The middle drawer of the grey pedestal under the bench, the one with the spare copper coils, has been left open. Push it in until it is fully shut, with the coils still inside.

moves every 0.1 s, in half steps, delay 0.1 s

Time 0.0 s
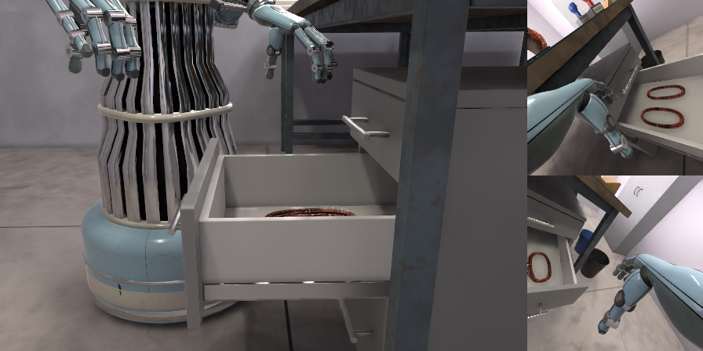C518 R447509395500600500573500431108t516523626i525655627m507655627r489656622l472656603e360461466 L514519484500600500427500569108t516477626i525345627m506345627r489344622l472344603e470483584

hold
R496510506500496500500
R491528516500490500500
R486552529500482500500
R479574539500476500500
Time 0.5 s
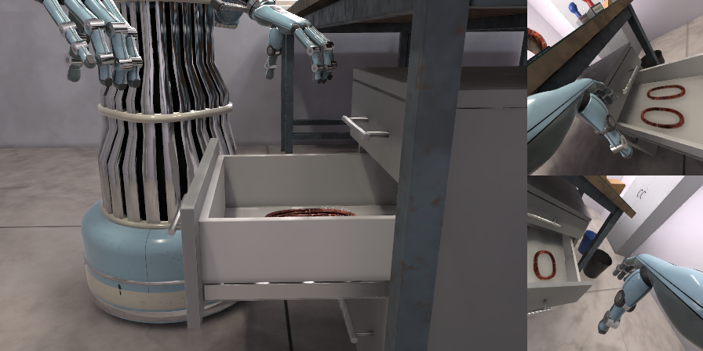C518 R445516399499600500578500437108t516523626i525655627m507655627r489656622l472656603e357457466 L514519484500600500427500569108t516477626i525345627m506345627r489344622l472344603e470483584

R475584546500472500500
R477588550502470499500
R477592550502470499500
R478594547500472500500
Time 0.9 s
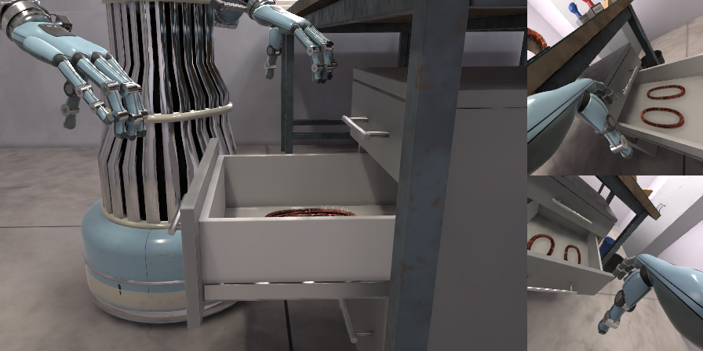C518 R440535410500600500590500457108t516523626i525655627m507655627r489656622l472656603e354446455 L514519484500600500427500569108t516477626i525345627m506345627r489344622l472344603e470483584

R476592548500472500500
R476590548501470502500
R478590547501470502500
R486592551503470501500
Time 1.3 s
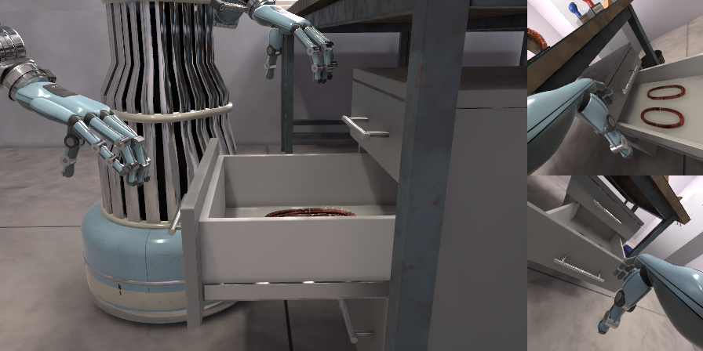C518 R435556420500600499598499478108t516523626i525655627m507655627r489656622l472656603e365446436 L514519484500600500427500569108t516477626i525345627m506345627r489344622l472344603e470483584

R492590550503470501500
R498588550503470501500
R511576543501476502500
R521556532501486502500
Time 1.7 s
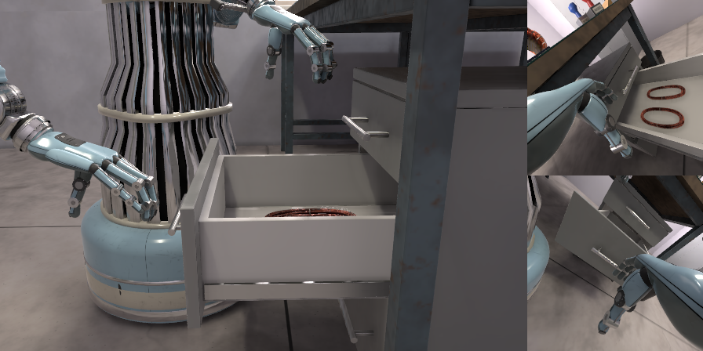C518 R434574430501600500600499498108t516523626i525655627m507655627r489656622l472656603e375456433 L514519484500600500427500569108t516477626i525345627m506345627r489344622l472344603e470483584

R532532520501494502500
R540514510
R555502502
R574498501
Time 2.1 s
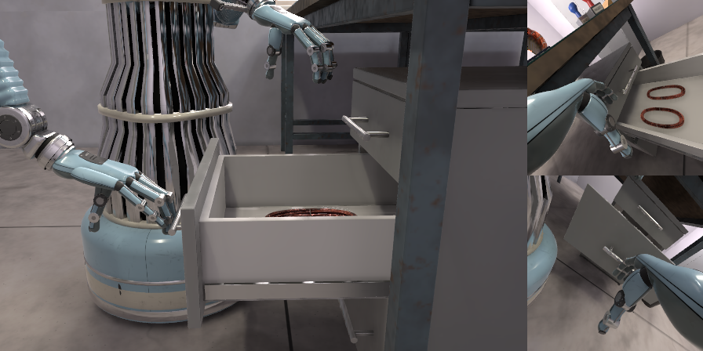C518 R441580433500600500600500502108t516523626i525655627m506652628r489656622l472656603e382465435 L514519484500600500427500569108t516477626i525345627m506345627r489344622l472344603e470483584

R593498502m500505498
R606496501m500506498
R612496501
R615496502500500500500m500506498
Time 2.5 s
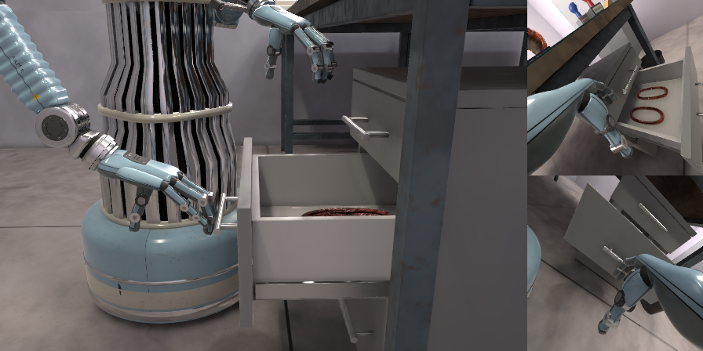C518 R464580434500600500600500502108t516523626i525655627m507653628r489656622l472656603e391470434 L514519484500600500427500569108t516477626i525345627m506345627r489344622l472344603e470483584

R613494503
R612494501m500505498
R608494500m500505498
R603494500
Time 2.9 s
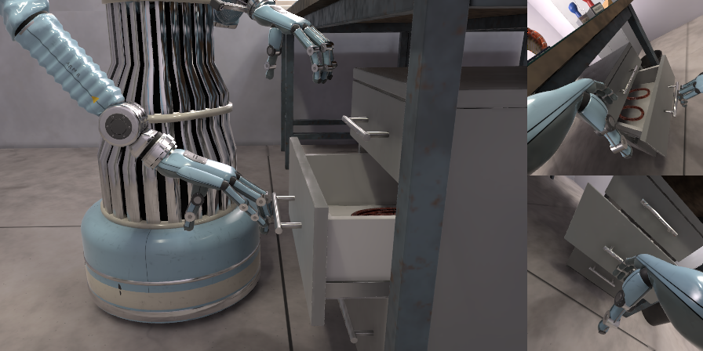C518 R488580435499600500600501502108t516523626i525655627m507655628r489656622l472656603e405476434 L514519484500600500427500569108t516477626i525345627m506345627r489344622l472344603e470483584

R593496502
R580496501
R567496501
R555496502
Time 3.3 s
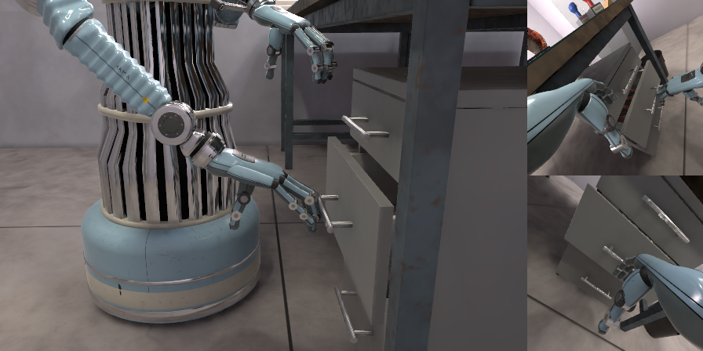C518 R504580435499600500600501502108t516523626i525655627m507656627r489656622l472656603e417479434 L514519484500600500427500569108t516477626i525345627m506345627r489344622l472344603e470483584

R543496500
R532498500
R523498499
R515500500m500499500
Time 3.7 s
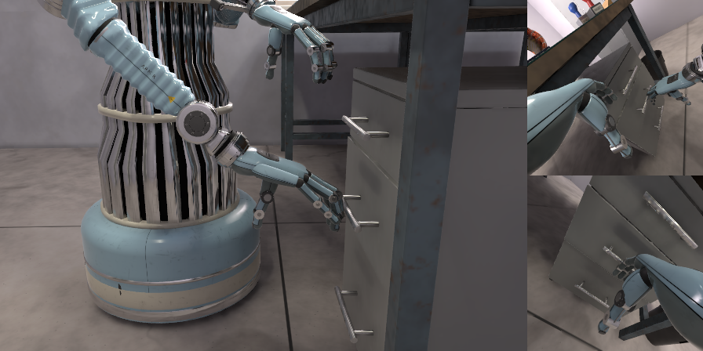C518 R514580435500600500600500502108t516523626i525655627m506659626r489656622l472656603e426479435 L514519484500600500427500569108t516477626i525345627m506345627r489344622l472344603e470483583

R509502501m500497501
Rm500498501
hold
R500498500
Rm500502500
